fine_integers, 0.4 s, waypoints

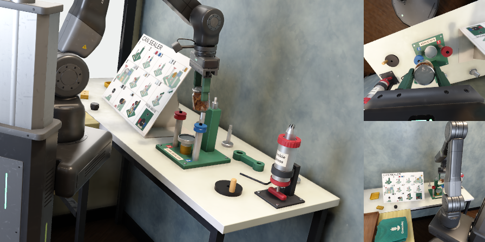R 283 -351 224, 4 -6 -100, 85 53 0, 52. Base. Camera -1194 -546 642, 93 15 -33, 21 -97 14
28320,-35095,22353,14921,26886,-500,5184,0,0,0

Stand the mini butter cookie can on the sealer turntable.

28060,-30485,18991,4457,31014,-59,4943,-8,-9,1
